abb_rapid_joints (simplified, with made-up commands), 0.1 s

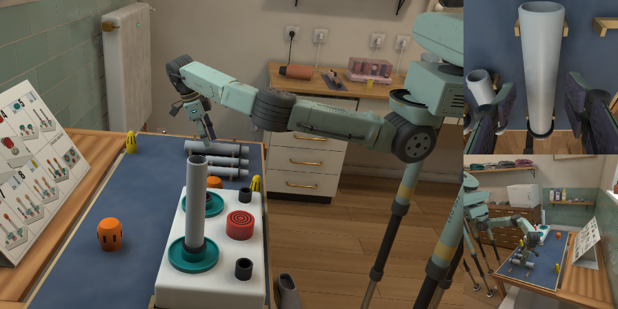R joints -13 100 94 61 62 105 -51, 753 -204 67, -38 0 -93, 0 -100 0, 54. Torso joints 575. Base. Camera 671 929 603, 0 -89 -46, -100 -4 8
MoveAbsJ [-12.6,99.7,94.1,61.2,62.3,105.4,-50.8], v10, fine, tool0;
g_MoveTo 54.0;
Set_torso [575.0];
Set_base [0.0,0.0,0.0];

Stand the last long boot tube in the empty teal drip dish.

MoveAbsJ [-12.9,98.3,94.9,62.0,63.2,103.8,-50.7], v150, fine, tool0;
Set_base [-0.2,0.1,0.0];
